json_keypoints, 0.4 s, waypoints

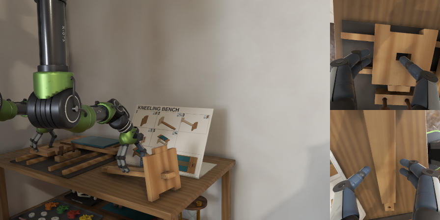R 427 -162 808, -3 -17 -99, -98 18 0, 65, tips 0 -42 146, 12 40 146, -12 40 147. L 446 452 802, 1 32 -95, 100 -1 0, 66, tips 0 42 145, 12 -41 146, -12 -40 146. Base. Camera -382 -838 1169, 83 54 -14, 54 -84 -2
{"right": {"points": [431.2, -142.4, 926.2, 469.1, -170.2, 807.8, 385.2, -154.5, 808.1], "thumb": [0.0, -42.1, 145.7], "index": [11.5, 40.4, 146.4], "middle": [-11.5, 40.4, 146.5]}, "left": {"points": [445.1, 414.1, 915.5, 488.5, 452.0, 801.9, 403.0, 452.5, 801.6], "thumb": [0.0, 42.1, 144.9], "index": [11.5, -40.6, 146.2], "middle": [-11.5, -40.5, 146.2]}, "base": [0.0, 0.0, 0.000]}

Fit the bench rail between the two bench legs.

{"right": {"points": [430.6, -142.9, 907.5, 469.0, -170.7, 789.2, 384.4, -154.9, 789.3], "thumb": [0.0, -42.7, 145.7], "index": [11.5, 40.7, 146.4], "middle": [-11.5, 40.7, 146.6]}, "left": {"points": [444.7, 420.2, 898.8, 488.5, 458.1, 785.2, 402.5, 458.6, 784.8], "thumb": [0.0, 42.4, 144.9], "index": [11.5, -40.9, 146.2], "middle": [-11.5, -40.8, 146.2]}, "base": [0.0, -0.1, 0.000]}
